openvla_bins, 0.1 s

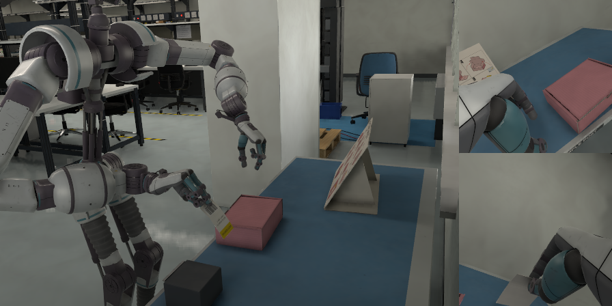R -72 149 1255, 74 67 -12, 45 -61 -65, 0, tips 21 49 153, 25 65 154, 9 56 78. L 83 43 1659, -7 99 14, -80 -14 59, 22, tips 21 -28 153, 22 -88 154, 9 -54 93. Base. Camera 714, -6 -95 -30

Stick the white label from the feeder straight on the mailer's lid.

140 123 144 128 127 128 1 128 128 128 128 128 128 128 128 128 128 128 128 128 128 128 49 128 128 128 128 128 128 128 128 128 128 128 128
